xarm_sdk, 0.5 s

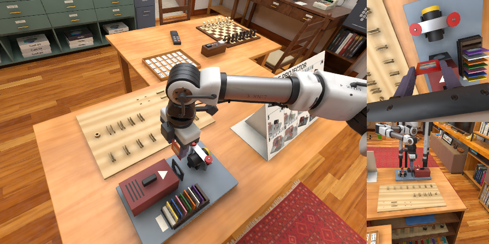R 684 108 135, 1 0 -100, -94 -34 -1, 49. Base. Camera 402 205 578, 62 -24 -75, -26 -96 9
arm.set_servo_cartesian([684.3, 108.3, 134.6, -179.6, -0.2, -69.9])
arm.set_gripper_position(380)
base.move(0.0, 0.0, 0.0)

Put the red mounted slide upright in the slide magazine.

arm.set_servo_cartesian([582.9, 67.2, 126.1, -180.1, -0.2, -69.9])
arm.set_gripper_position(342)
base.move(0.1, 0.1, 0.0)
